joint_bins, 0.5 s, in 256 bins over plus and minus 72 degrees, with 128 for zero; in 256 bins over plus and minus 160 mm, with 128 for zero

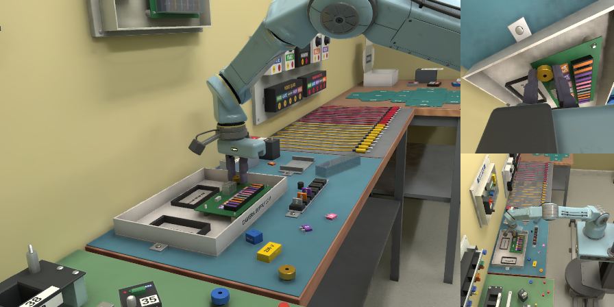R joints -30 64 -46 81 32 67 56, 666 57 35, 0 1 -100, -98 21 0, 22. Torso joints 520. Base. Camera 230 855 342, 47 -84 -27, -88 -47 -6

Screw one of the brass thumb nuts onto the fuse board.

120 137 108 132 144 141 200 68 128 128 128 128
